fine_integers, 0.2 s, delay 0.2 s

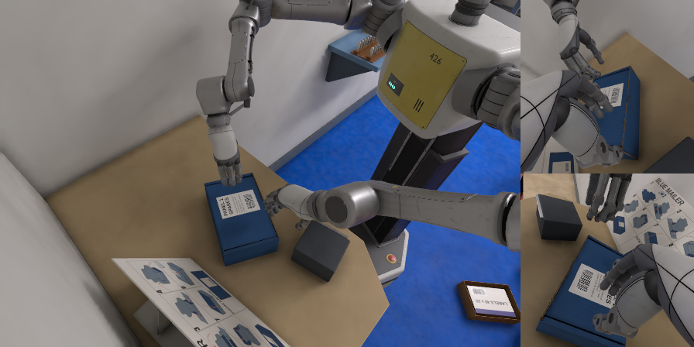R 647 -15 147, -7 1 -100, 15 99 0, 37, tips 14 24 134, 25 77 136, 7 77 135, -11 78 132. L 562 181 166, 4 -7 -100, -45 89 -8, 53, tips 13 -16 134, 25 -85 135, 6 -85 135, -11 -86 131. Base. Camera 799 522 814, -26 -59 -77, -93 36 4
64706,-1510,14651,-2383,-30625,-68,3719,1416,2378,13421,2457,7698,13584,651,7737,13542,-1137,7845,13163,56195,18117,16594,-7203,30289,-1258,5267,1296,-1642,13422,2515,-8534,13518,620,-8524,13507,-1150,-8584,13113,0,0,0

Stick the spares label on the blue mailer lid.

64728,-211,14360,-2521,-30606,-51,3747,1378,2358,13419,2454,7707,13582,648,7704,13539,-1134,7853,13159,56223,18032,16652,-7202,30287,-1261,5296,1346,-1652,13426,2512,-8506,13521,615,-8493,13503,-1145,-8575,13117,-2,4,-3
